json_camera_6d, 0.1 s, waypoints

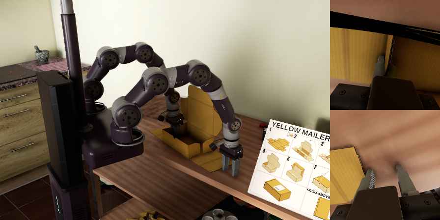R 283 259 1610, 3 93 36, 54 29 -79, 50. L 54 134 1942, 8 92 39, 53 29 -80, 7. Base. Camera 845, -3 -93 -36
{"right": {"position": [0.283, 0.259, 1.610], "rotation": [0.844, -0.221, 0.489, 0.536, 0.288, -0.794], "gripper": 0.050}, "left": {"position": [0.054, 0.134, 1.942], "rotation": [0.846, -0.269, 0.461, 0.528, 0.292, -0.798], "gripper": 0.007}, "base": [0.000, 0.000, 0.000]}

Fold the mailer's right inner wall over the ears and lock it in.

{"right": {"position": [0.275, 0.258, 1.619], "rotation": [0.843, -0.226, 0.488, 0.537, 0.285, -0.794], "gripper": 0.050}, "left": {"position": [0.055, 0.141, 1.944], "rotation": [0.842, -0.271, 0.466, 0.534, 0.292, -0.794], "gripper": 0.006}, "base": [0.000, 0.000, 0.000]}
